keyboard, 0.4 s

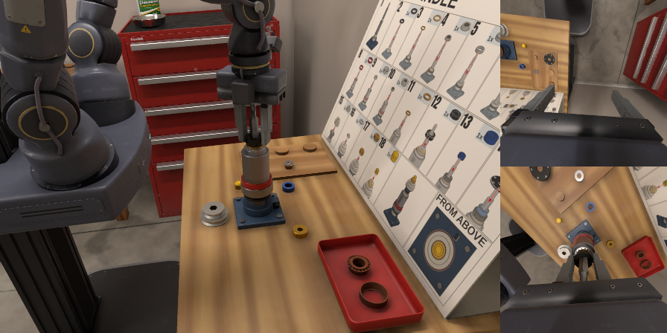R -8 302 610, 0 100 0, 91 0 -41, 34. L -28 140 1022, 0 100 0, -14 0 99, 110. Base. Camera 481, -3 52 86, 100 5 0

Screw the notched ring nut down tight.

R> e13 z15
